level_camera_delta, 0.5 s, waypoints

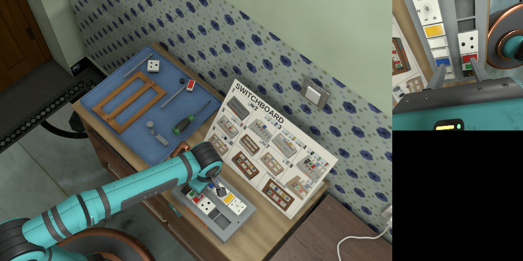R 31 1412 540, 2 100 -1, -65 0 -76, 59. Camera 1500, 0 88 47, 100 0 0

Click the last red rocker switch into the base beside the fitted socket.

R474497732494454488500
